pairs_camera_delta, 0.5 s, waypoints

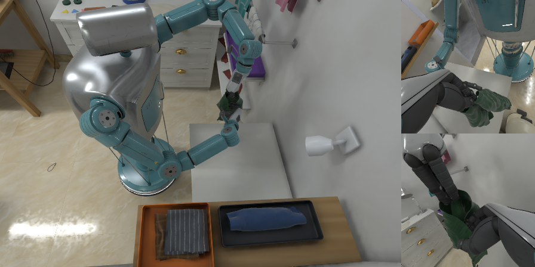R 127 -130 1038, -45 -47 76, 88 -37 29, 27, tips 15 26 124, 21 67 125, 4 68 125. L 144 -191 970, 6 25 97, 44 -88 19, 0, tips 15 -44 124, 24 -48 125, 4 -47 126. Base. Camera 1079, 8 -51 -86

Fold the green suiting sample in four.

R: position x=+0 y=+0 z=+0 grip=+1 thumb thumb_x=+0 thumb_y=+0 thumb_z=+0 index index_x=+0 index_y=-1 index_z=+0 middle middle_x=+0 middle_y=+0 middle_z=+0 | L: position x=+0 y=+0 z=+0 rotation rx=-0.1 ry=+0.1 rz=-0.1 thumb thumb_x=+2 thumb_y=-16 thumb_z=-7 index index_x=-4 index_y=+12 index_z=-5 middle middle_x=+1 middle_y=+7 middle_z=-4 | base forward=+0 left=+0 turn_left=+0.0
